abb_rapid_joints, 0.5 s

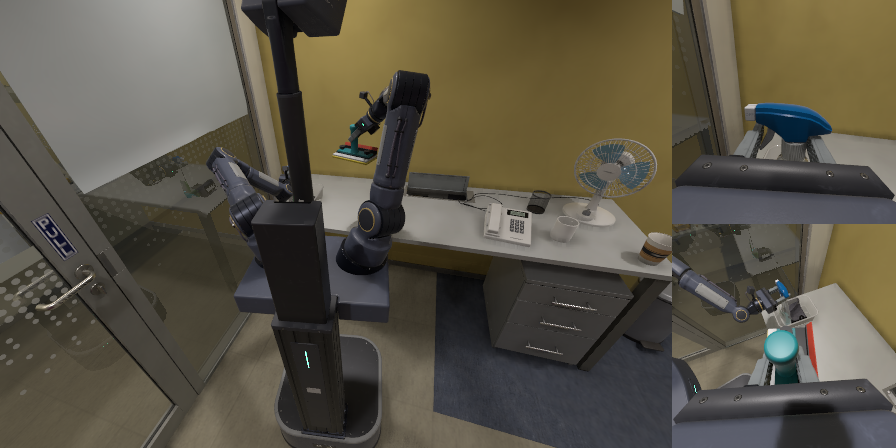R joints -39 16 -38 92 34 58 104, 510 -88 1225, 31 63 -71, 89 -46 -1, 30. L joints 34 67 30 97 -20 -63 137, 688 241 982, 100 2 0, 2 -100 -6, 56. Torso joints 582. Base. Camera -636 -181 1607, 80 14 -58, 13 -99 -6
T_ROB_R: MoveAbsJ [-39.3,16.5,-37.7,91.5,34.1,58.1,104.3], vmax, fine, tool0;
T_ROB_R: g_MoveTo 30.2;
T_ROB_L: MoveAbsJ [33.9,66.8,30.2,97.1,-19.9,-63.0,137.1], vmax, fine, tool0;
T_ROB_L: g_MoveTo 56.0;
Set_torso [581.7];
Set_base [0.0,0.0,0.0];

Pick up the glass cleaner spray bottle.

T_ROB_R: MoveAbsJ [-37.3,11.7,-38.7,94.4,32.0,61.3,100.7], vmax, fine, tool0;
T_ROB_R: g_MoveTo 0.0;
T_ROB_L: MoveAbsJ [33.5,60.5,32.7,100.3,-15.2,-60.6,135.5], vmax, fine, tool0;
T_ROB_L: g_MoveTo 54.3;
